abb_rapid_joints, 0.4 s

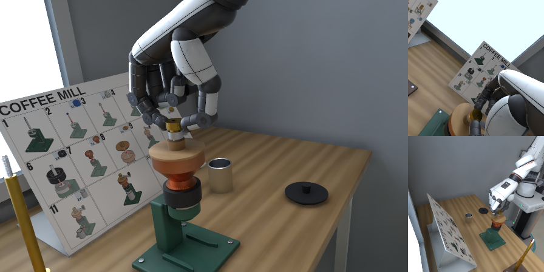R joints -30 3 118 -38 31 38, 565 257 1009, 1 0 -100, 99 14 1, 10, tips 21 43 155, 26 85 157, 9 63 99, -14 58 89, -31 58 80. Torso joints 507. Base. Camera 230 577 1168, 62 -70 -35, -77 -64 -8
MoveAbsJ [-30.1,3.5,117.7,-38.5,31.1,37.8], vmax, fine, tool0;
g_MoveTo 9.6;
Set_thumb [21.1,43.0,154.8];
Set_index [25.9,84.9,156.9];
Set_middle [9.1,63.1,98.9];
Set_ring [-14.0,57.9,88.6];
Set_little [-30.6,57.9,79.5];
Set_torso [507.1];
Set_base [0.0,0.0,0.0];

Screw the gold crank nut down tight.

MoveAbsJ [-30.2,3.5,117.6,-38.7,31.3,38.1], vmax, fine, tool0;
g_MoveTo 17.3;
Set_thumb [24.6,37.7,154.7];
Set_index [25.4,89.5,156.9];
Set_ring [-14.0,57.9,88.7];
Set_little [-30.5,58.0,79.0];
